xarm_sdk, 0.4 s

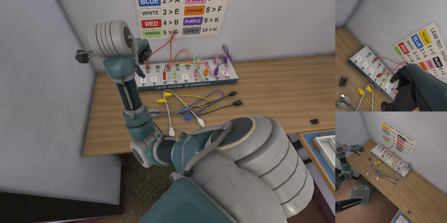R 469 -288 312, -13 -26 -96, 79 -62 6, 31, tips 15 15 124, 15 79 125, 6 44 75, -10 40 66, -21 39 59. Base. Head -45 57. Camera 103 -52 693, 38 -38 -84, -71 -71 0
arm.set_servo_cartesian([469.3, -287.9, 312.4, 176.2, 16.4, 50.8])
arm.set_gripper_position(277)
arm.move_thumb(14.7, 14.9, 124.4)
arm.move_index(14.6, 78.5, 125.5)
arm.move_middle(6.1, 43.8, 74.6)
arm.move_ring(-10.3, 40.1, 66.4)
arm.move_little(-21.2, 39.0, 59.4)
base.move(0.0, 0.0, 0.0)
head.move(-44.8, 57.3)

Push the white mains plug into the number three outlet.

arm.set_servo_cartesian([450.4, -295.9, 270.3, 177.2, 6.4, 64.5])
arm.move_thumb(14.7, 14.8, 124.4)
arm.move_index(15.4, 78.3, 125.4)
arm.move_middle(6.1, 43.8, 74.7)
arm.move_ring(-10.3, 41.0, 66.8)
arm.move_little(-20.8, 39.0, 59.4)
